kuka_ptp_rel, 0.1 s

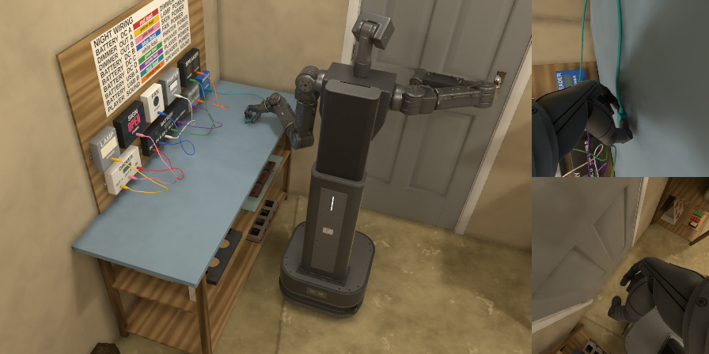R joints 92 64 -103 130 61 -71 165, 464 -188 943, 34 62 -71, 21 -78 -59, 12, tips 14 22 91, 14 56 92, 6 37 63, -8 34 56, -18 33 50. L joints -1 -1 41 104 -46 -71 -2, 267 561 763, -58 42 -70, -60 -80 2, 11, tips 14 -23 91, 14 -56 92, 5 -37 62, -8 -33 56, -18 -33 50. Torso joints 711. Base. Camera -1674 -212 2120, 73 25 -64, 34 -94 3

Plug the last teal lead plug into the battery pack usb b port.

R: GRIP(11.7)
L: GRIP(6.0)
L: SET_index({index_x 1.0, index_y 2.3, index_z 0.1})
